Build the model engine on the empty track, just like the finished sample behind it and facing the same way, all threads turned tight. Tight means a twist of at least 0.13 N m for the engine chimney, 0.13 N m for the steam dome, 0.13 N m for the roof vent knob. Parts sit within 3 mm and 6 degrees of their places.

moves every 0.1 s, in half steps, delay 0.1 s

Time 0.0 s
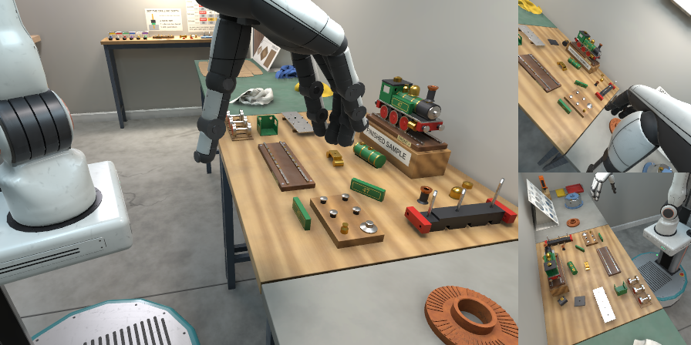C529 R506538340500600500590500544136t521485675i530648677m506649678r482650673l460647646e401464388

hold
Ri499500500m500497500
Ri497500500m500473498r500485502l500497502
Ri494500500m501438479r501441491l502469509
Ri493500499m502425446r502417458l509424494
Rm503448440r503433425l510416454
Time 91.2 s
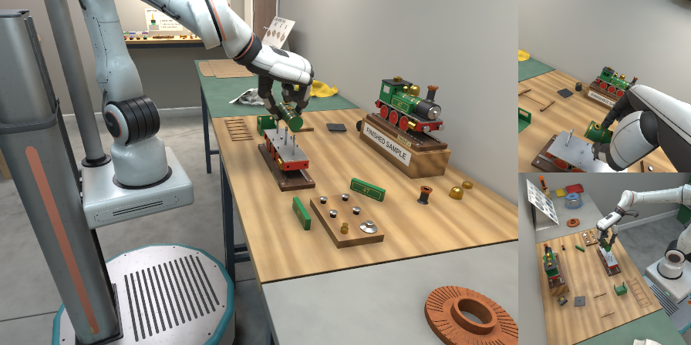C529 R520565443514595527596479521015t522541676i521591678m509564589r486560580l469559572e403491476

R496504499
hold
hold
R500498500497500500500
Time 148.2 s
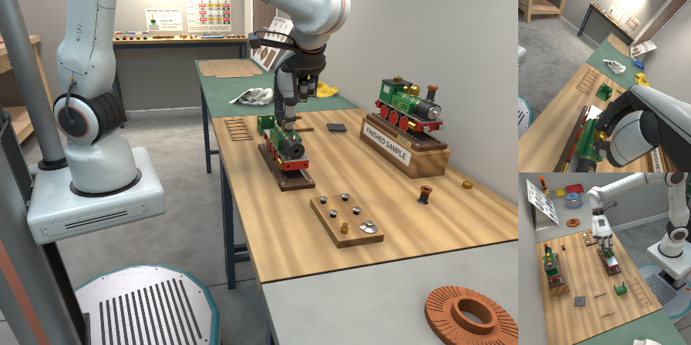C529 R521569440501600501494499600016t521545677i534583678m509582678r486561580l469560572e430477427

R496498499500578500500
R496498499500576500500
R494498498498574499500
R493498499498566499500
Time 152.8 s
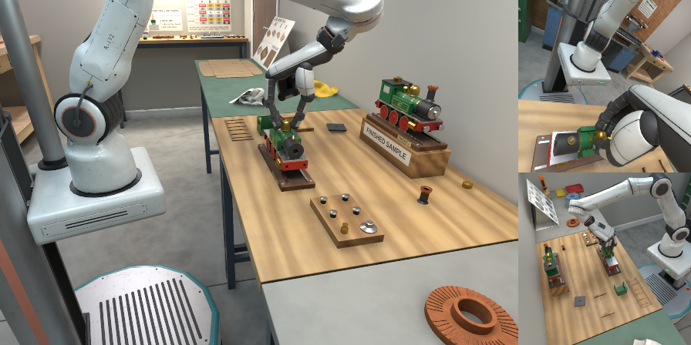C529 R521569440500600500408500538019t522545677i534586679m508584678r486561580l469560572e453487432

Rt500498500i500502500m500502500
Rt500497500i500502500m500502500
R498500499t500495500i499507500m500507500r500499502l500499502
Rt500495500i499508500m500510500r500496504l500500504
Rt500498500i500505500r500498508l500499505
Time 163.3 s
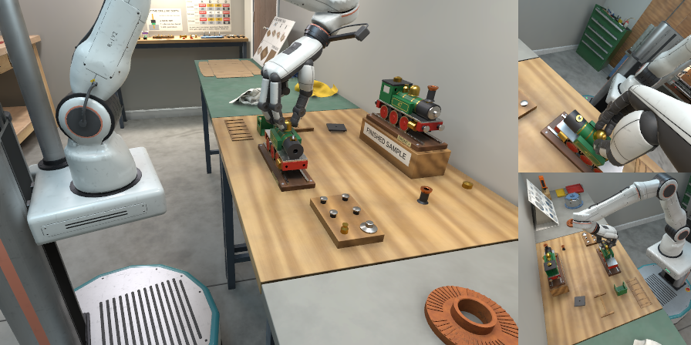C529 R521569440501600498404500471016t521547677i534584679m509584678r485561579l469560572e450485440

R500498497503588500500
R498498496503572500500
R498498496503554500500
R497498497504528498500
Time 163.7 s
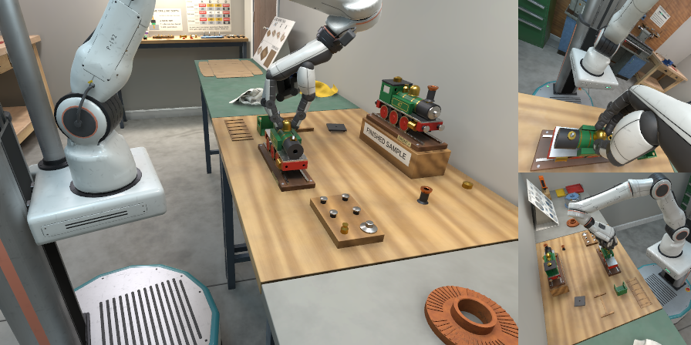C529 R521569440500600498405500530016t521547677i534584679m509584677r485561579l469560572e453487434

R497498497504510498500
hold
Rm499496499
R498498499t503511497i498493497m500497499
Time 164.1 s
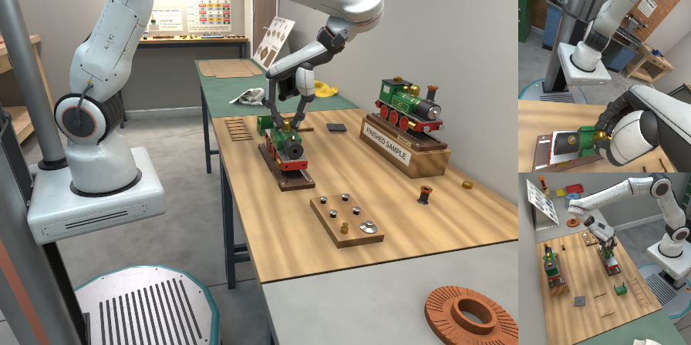C529 R521569440500600499408500538016t521547677i534584679m509584678r485561579l469560572e453487432

Rt501504499i499497499m500499499
Rt500499500i500501500m501500500
Rt500499500i500501500m500501500
Rt500498500i500502500m500502500
Rt501498500i500502500m500503500
Rt501495500i500506500m500506500r500499502l500499502
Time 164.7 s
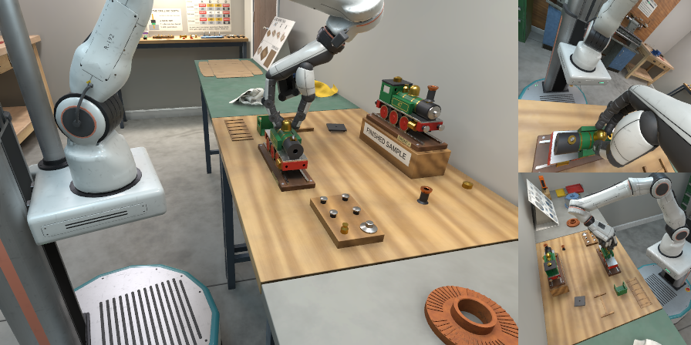C529 R521569440500600499408500538020t521545677i534586679m509586678r485561579l469560572e452487432

Rt500494500i500508500m500508500l500500504
Rt500497500i500506499m500506500r500497508l500498505
Rm500502500r500498505l501497508
R497498500500496500500r501496506l501498505
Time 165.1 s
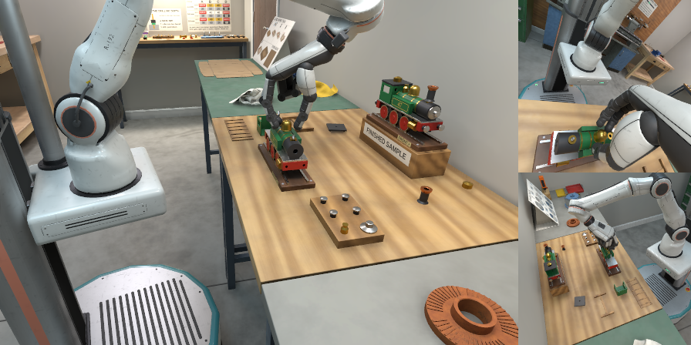C529 R521569440500600500408500538033t521539677i534594679m509594678r486559583l468559576e452487432

R497498500500478500500r501498505
R497498500500458500500i500499500l501500502
R500500500500436500500r500500503
R499500502500420500500r499501502l500500502
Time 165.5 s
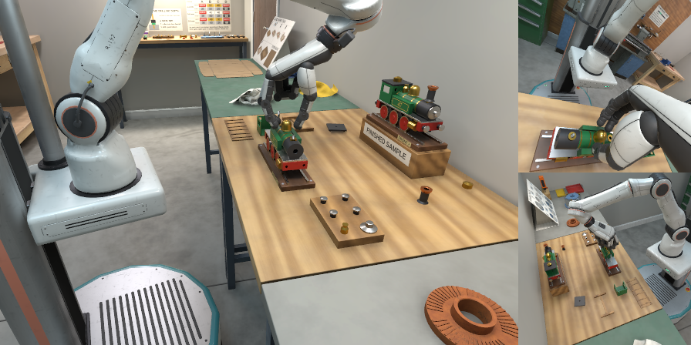C529 R521569440500600500401500517033t521539677i534594678m509594678r487556591l469557582e453487435

R499500502498406499500r499501502l500499502
R497498500497400500500
R497498500497400500500l501499501
R497498500497398500500
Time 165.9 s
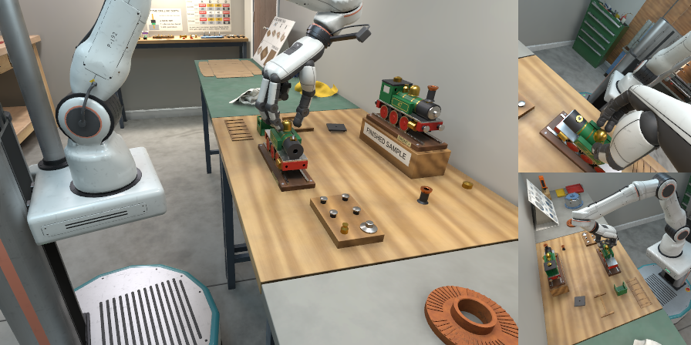C529 R521569440501600501410501457033t521539677i534593678m509594678r486557593l469556584e449485440

R496498502498398499500
R497496500498400499500
R497496500498398499500
R497498500498398499500
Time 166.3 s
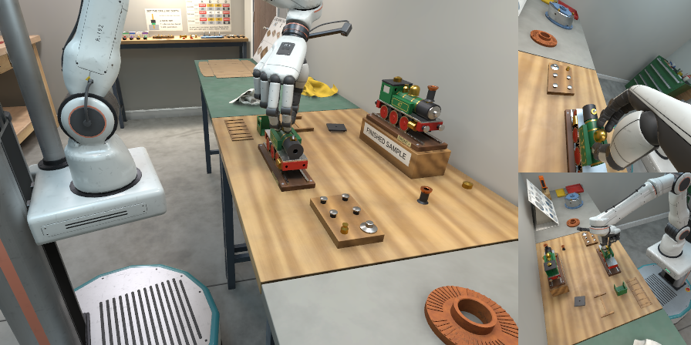C529 R521569440500600501464501407033t521539677i534593678m509594678r486557593l470555585e433478441

R496498499498402499500
R496498499500402497500
R496498499501402498500
R496498499501410498500
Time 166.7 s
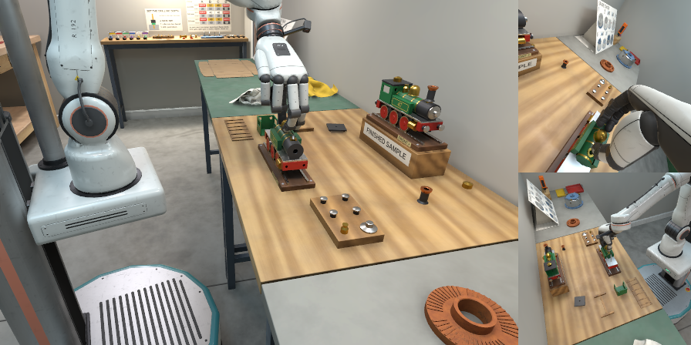C529 R521569440500600500539500408033t521539677i534593678m509594678r486557593l470555585e412474434

R498496499501416496500
R498496499501422496500
R497498497503436497500
R497500497503448497500
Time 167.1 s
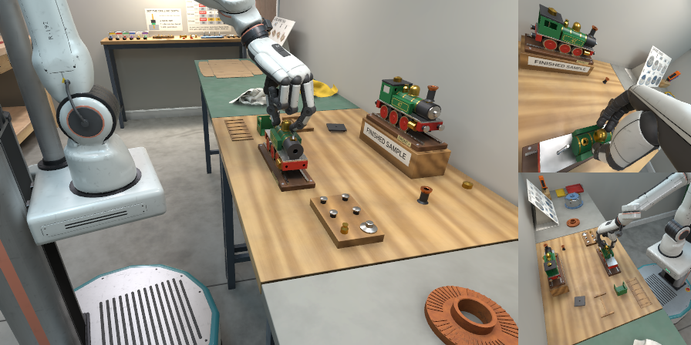C529 R520569440499600499590500456033t521539677i534593678m509594678r486557593l470555585e392475429

R498498499501456498500
R501496498501460498500
R500498497501464498500
R500500497501468498500
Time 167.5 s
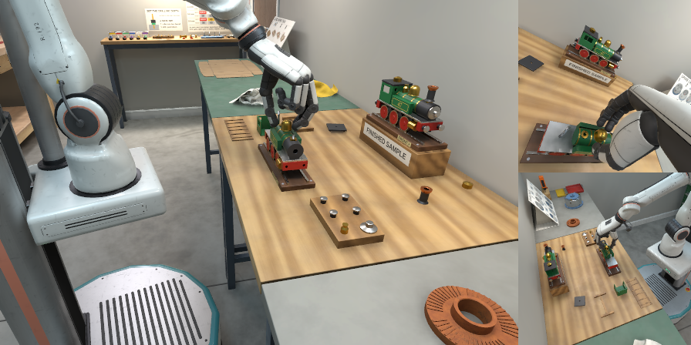C529 R520569440499600499599500485033t521539677i534593678m509594678r486557593l470555585e389475430

R500500497503470500500
R501500498503470500500
R501498498501470498500
R498500499501468498500
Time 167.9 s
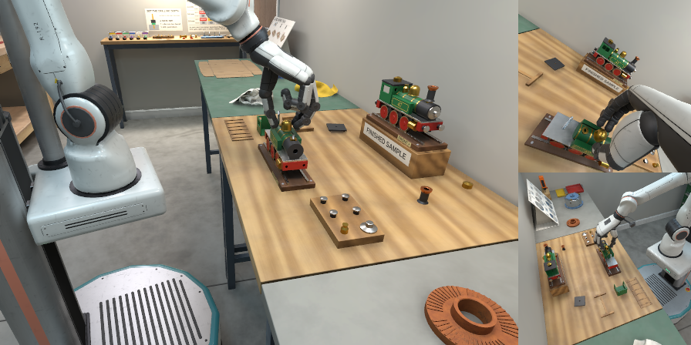C529 R520569440500600499600500509033t521539677i534593678m509594678r486557593l470555585e389475432

R498500499503468500500
R501500498502466501500
R501498498500462500500
R498500499501458498500
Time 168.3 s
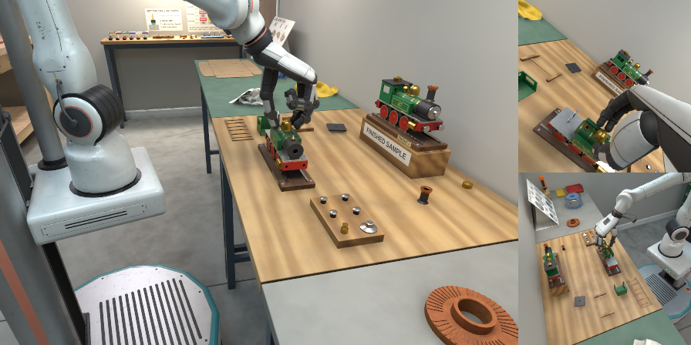C529 R520569440500600499594500534033t521539677i534593678m509594678r486557593l470555585e393475433

R498500499501454498500
R501500498502450501500
R501500498500444503500
R500502497500438503500
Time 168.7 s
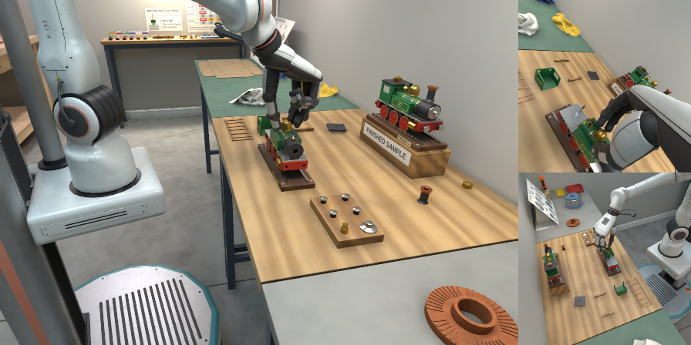C529 R520569440501600500577499564033t521539677i534593678m509594678r486557593l470555585e401474433

R498502499500434503500
R500500497500428503500
R501500498500424503500
R501502498500422503500
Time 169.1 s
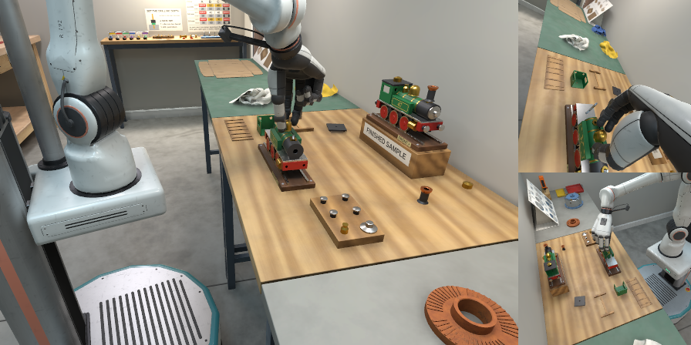C529 R521568440501600499530500596033t521539677i534593678m509594678r486557593l470555585e421475428

R498502499500418503500
R498502499499420504500
R500502500499432504500
R500502500499448504500
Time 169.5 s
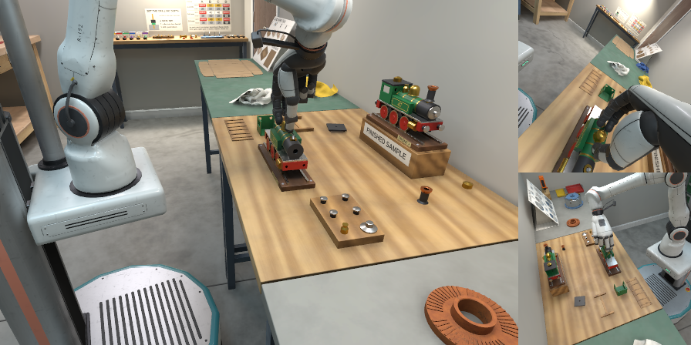C529 R521569440502600500477500597033t521539677i534593678m509594678r486557593l470555585e434478426

R498500499497470503500
R498500499497490503500
hold
hold
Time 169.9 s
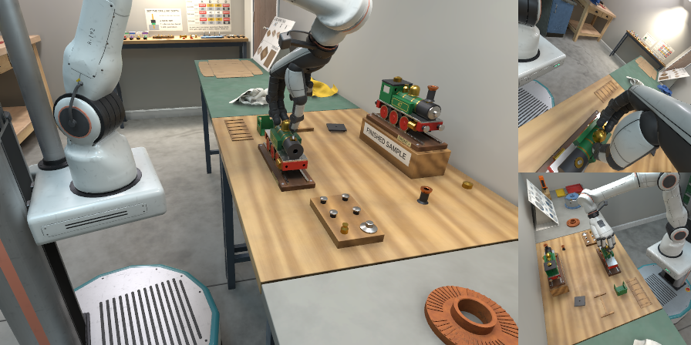C529 R521569440501600500453500588033t521539677i534593678m509594678r486557593l470555585e441481427

Rt500503500i500498500m500497500
Rt500505500i500495500m500495500
R497498500t500505500m500495500
Rt500505500i500495500m500495500
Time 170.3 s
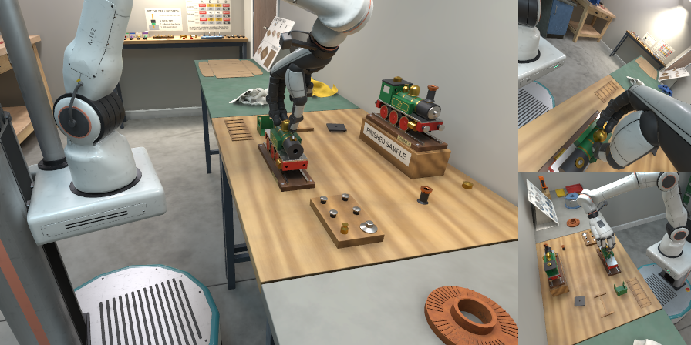C529 R521569440500600500453500589027t522542677i534591678m509591678r486557593l470555585e442481427

Rt500504500i500495500m500495500
Rt499500500i500495500m500495500
Rt500499500i499495500m500499500
R498500499500504500500t500505499i499499500m500498499
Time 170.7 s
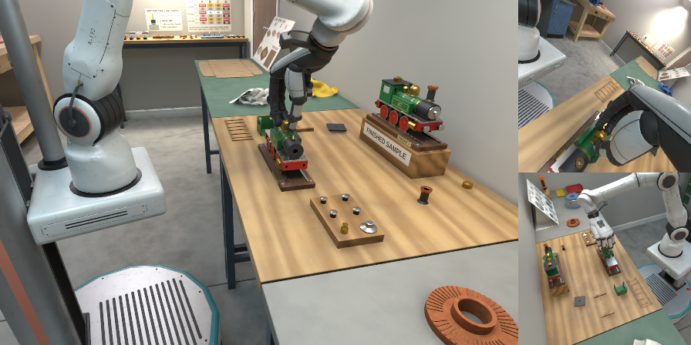C529 R521569440500600500454500589019t521545677i534585678m509586678r486557593l470555585e442481427

R498500499500522500500t501511497i499498499m500496498r500501497l500501497
R498500499500542500500t501516495i499495497m499494497r500500496l501500496
R496498499500562500500t501513496r500500496l501501496
R496498499498576499500t502513497i499493498r500500496l501501496
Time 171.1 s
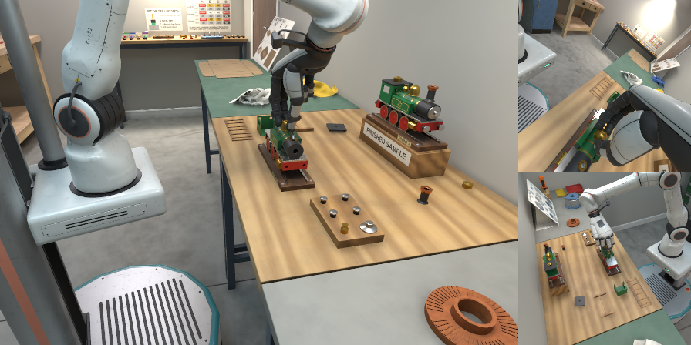C529 R521569440499600499474500596016t521547676i534585678m509585678r486557590l470556581e435479426

R496498499500582497500t502513497r500501496
R497498500500582497500r500501496l501501497
R496498502500580497500r500501496l500501497
R496498502501574496500
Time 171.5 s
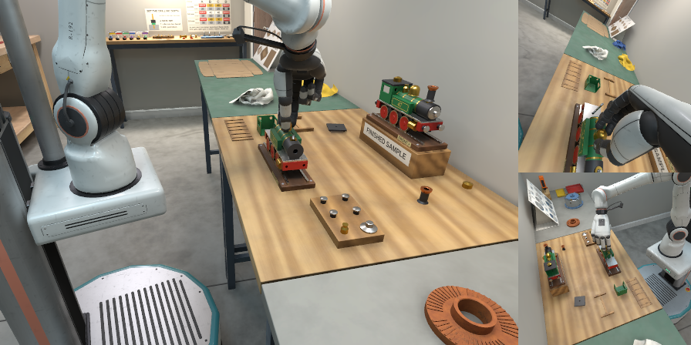C529 R521569440498600499534501594016t521548677i534585678m508585677r486557585l470558577e417474429

R496498502501568496500t502513496r500501496l500501497
R496498502500564497500
R497498500497560497500r499502497l500501497
R499498502497554497500
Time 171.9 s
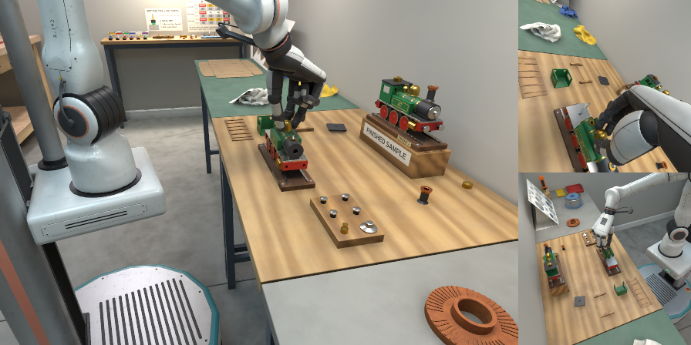C529 R521569440499600501572500570015t521548676i534585678m508585677r486558581l469559574e405474432

R499498502500546497500
R499498502500542497500r500502499
R499498502498540499500
R499498502498536499500
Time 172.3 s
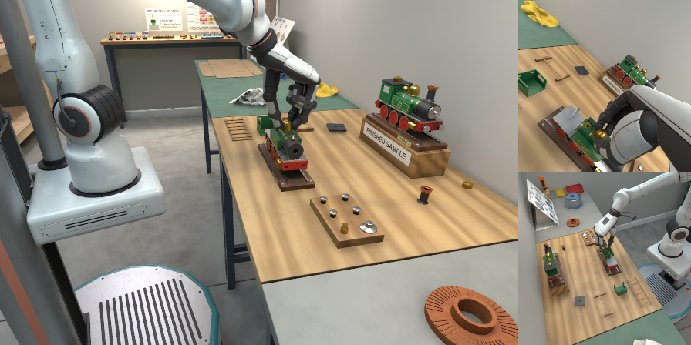C529 R520569440500600501594500535015t521548676i534585678m508585677r486561579l469559572e393475433

R499498502498534499500
R499498502498532499500
R499498502497530500500
R499498502497530500500
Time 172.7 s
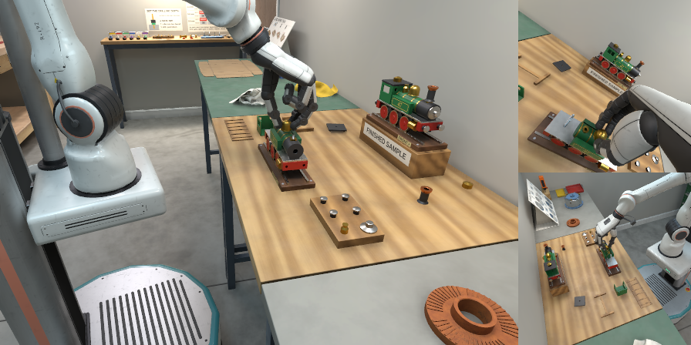C529 R520569440500600501599500510015t521548676i534585678m508585677r486561579l469559572e389475432

R499498502500532500500
R499498502500532500500
R500498500499534502500
R499498502497538500500
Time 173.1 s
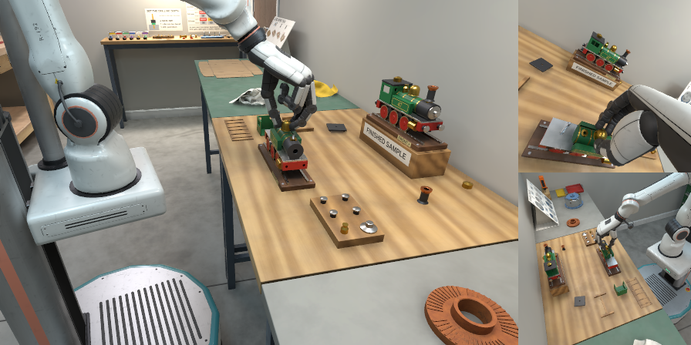C529 R520569440500600501599500486015t521548676i534585678m508585677r486561579l469559572e389475430

R499498502497542500500
R500498500499548502500t503512497i498492497
R500498500499560502500
R500498500499572502500
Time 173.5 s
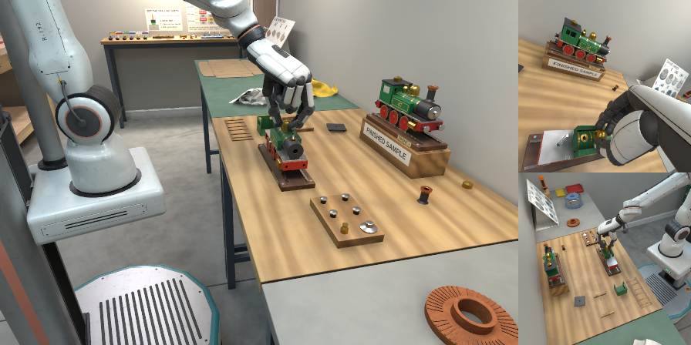C529 R520569440501600501591500458015t521548676i534585678m508585678r486561579l469559572e391475429

R502498501499582502500
R502498501497590503500
R503498500497596503500
R501498498497598503500
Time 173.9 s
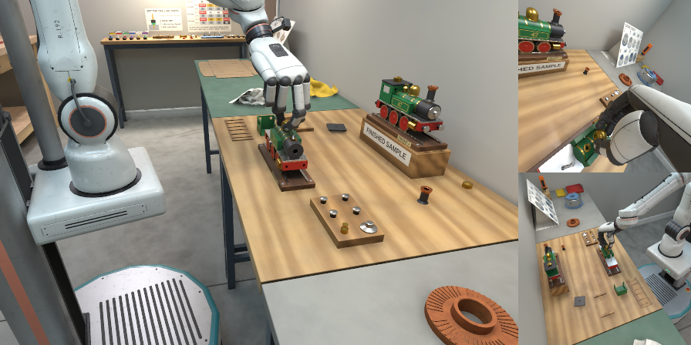C529 R521569440502600501551500414016t521548677i534585678m508584677r486561579l469559572e406474432

R501498498499598502500
R500500500500600503500
R501500498500602503500
R501500498500600503500
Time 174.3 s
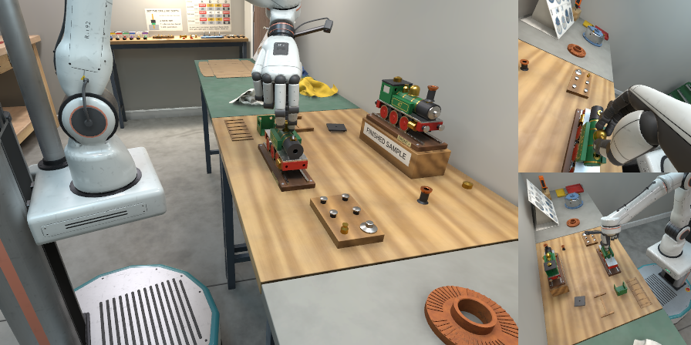C529 R521569440503600500478501403015t521547677i534585678m508584677r486561579l469559572e428477440

R500500497502602504500
R500500497503602503500
R500498497502600501500
R498498496502598501500
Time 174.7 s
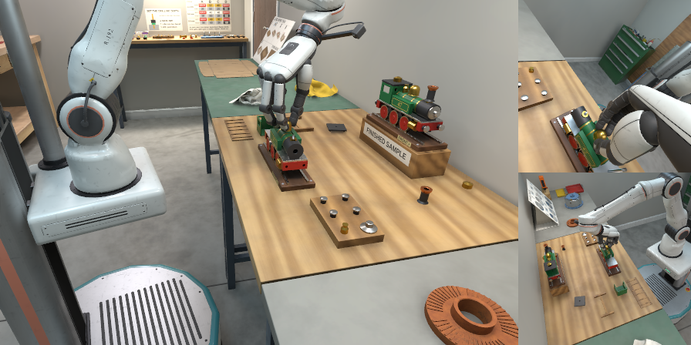C529 R521569440502600499416501445015t521547677i534585678m508584677r486561579l469559572e447484441

R497498497503594503500
R497498497503590500500
R497498497503574500500m501496499
R497498497503554500500
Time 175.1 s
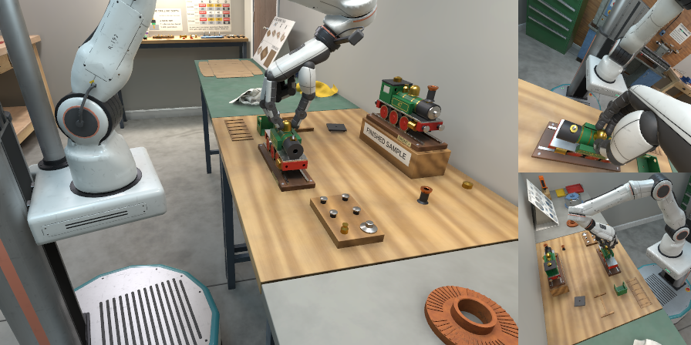C529 R521569440500600498401501513015t521547677i534584678m508584677r486561579l469559572e453487435

R498498499503530500500
hold
hold
Rt502510497i499495498m500497499
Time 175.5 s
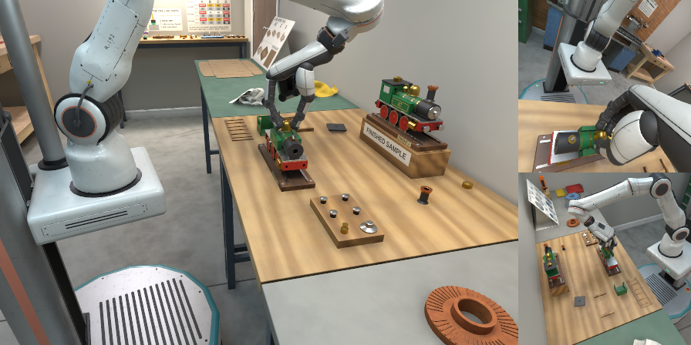C529 R521569440500600499408500538016t521547677i534584678m509584678r486561579l469559572e453487432

Rt501503499i500498499m500499499
Rt500499500i500501500m500501500
Rt500499500i500501500m500501500
Rt500498500i500502500m500502500
Rt500498500i500502500m500503500
Rt500495500i500506500m500506500r500499502l500499502
Rt500494500m500507500
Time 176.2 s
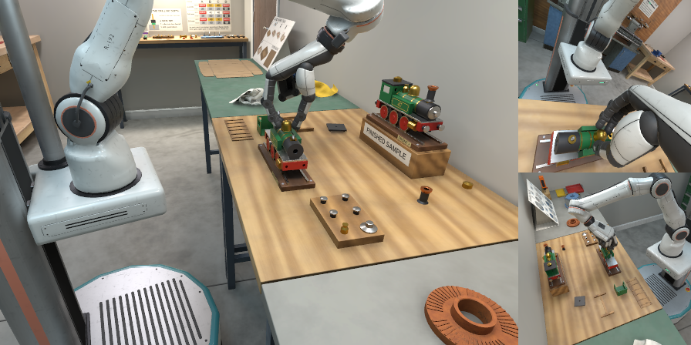C529 R521569440500600499407500538024t521543677i534589678m509589678r486561580l469559572e453487432

Rt501496500i499504500r500497508l501497507
Rr500498506l501498504
R497498500500498500500r500496506l501498507
R497498500500480500500i500501500r500498505l501499506
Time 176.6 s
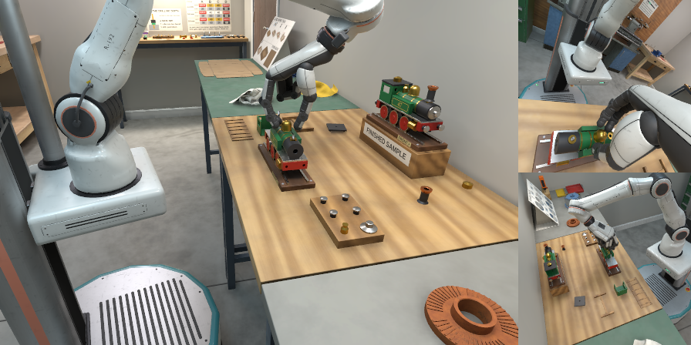C529 R521569440500600499407500538033t521539677i533593678m509594678r486558587l469556578e453487432

R498498499500458500500m500499500
R498498499500436500500r500500503
R499500502500418500500r500501502l500500501
R497500503498406499500r500501502
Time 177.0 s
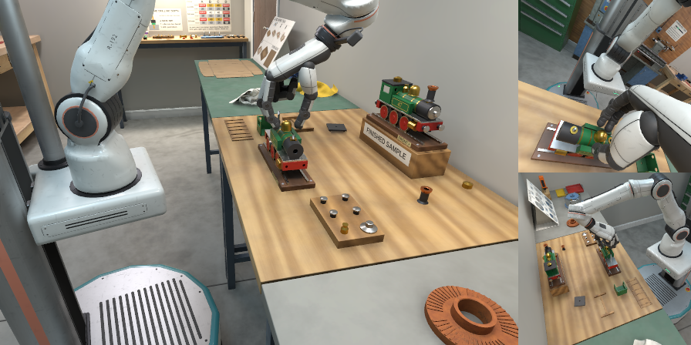C529 R521569440501600500400501501033t521539677i533594678m509593678r486556592l470555584e453487435

R499500502497402500500
R497498500497400500500
R497498500497400500500
R496496502498398499500
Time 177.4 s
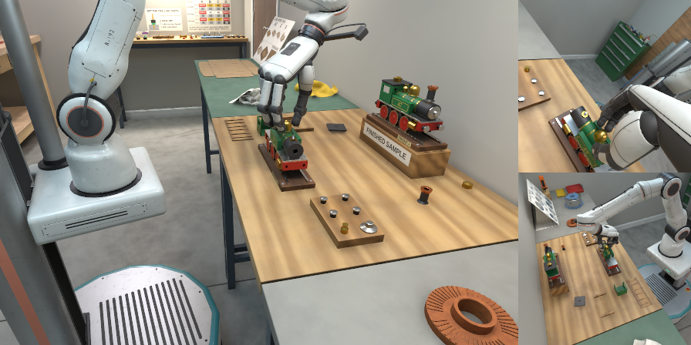C529 R521569440501600500426501433033t521539677i533594678m509593678r486557593l469555584e446484441

R497496500498400499500
R496496499498398499500
R496498499498400499500
R497498500498398499500
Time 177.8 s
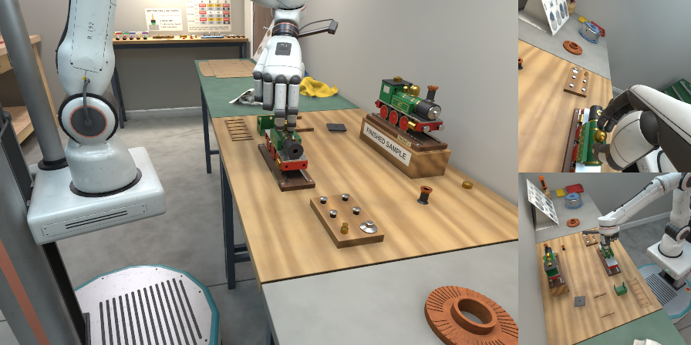C529 R521569440500600501502501400033t521539677i533594678m509593678r486557593l469555584e423475438

R497498500500400497500
R496498499501404498500
R496498499501408498500
R498498499501416496500
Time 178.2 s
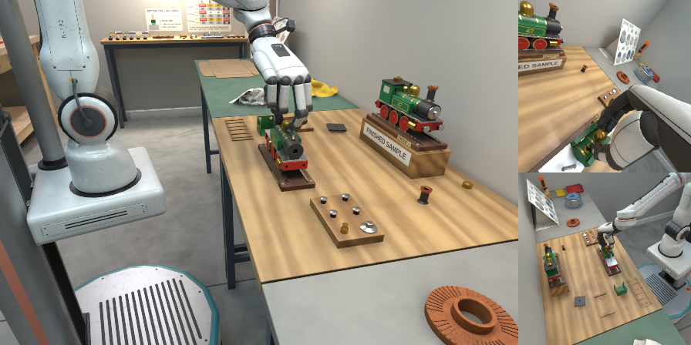C529 R521569440499600500562501422033t521539677i533594678m509593678r486557593l469555584e406474432

R497496497501424496500
R497496497503434497500
R498498499503446497500
R498500499501456498500
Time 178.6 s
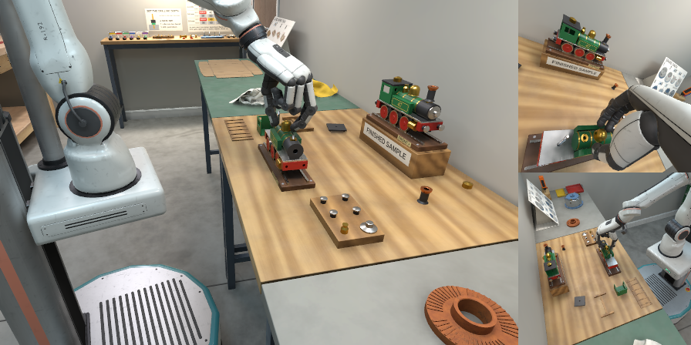C529 R520569440499600500594501466033t521539677i533594678m509593678r486557593l469555584e392475429

R500498497501462498500
R500498497501464498500
R500498497501466498500
R500500497501470498500
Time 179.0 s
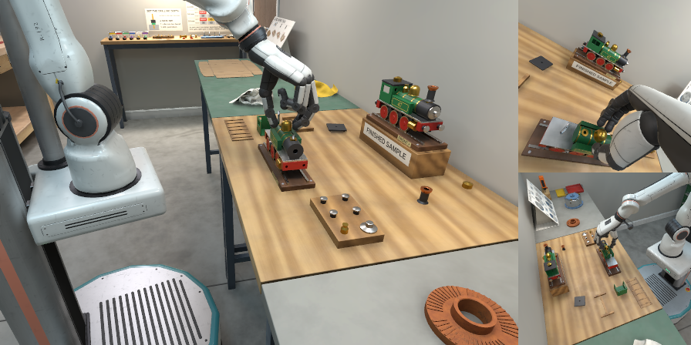C529 R520569440499600499600501495033t521539677i533594678m509593678r486557593l469555584e389475430

R501500498501470498500
R500500500503470500500
R498500499503470500500
R500500497501468498500
